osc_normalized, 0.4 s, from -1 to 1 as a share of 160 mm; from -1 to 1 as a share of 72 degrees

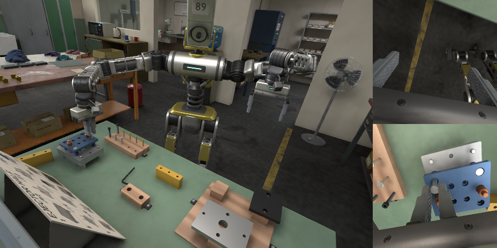R 499 -349 131, 0 0 -100, 96 -29 0, 12. L 365 340 292, 0 0 -100, -26 -97 0, 110. Base. Camera 1112 176 590, -87 -16 -47, -23 97 9

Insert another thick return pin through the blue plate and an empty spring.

[0.001, -0.001, -0.139, 0.000, 0.000, 0.000, 0.99, 0.000, 0.000, 0.000, 0.000, 0.000, 0.000, -1.00, 0.000, 0.000, 0.000]
